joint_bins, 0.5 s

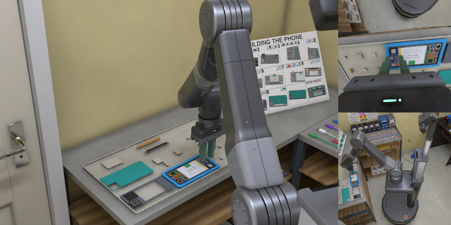R joints 2 47 90 0 43 -23, 546 -78 43, 0 0 -100, -37 93 1, 25. Torso joints 503. Base. Camera -556 429 866, 83 -28 -48, -32 -95 1

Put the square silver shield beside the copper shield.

162 144 95 128 145 94 58 128 128 128 128
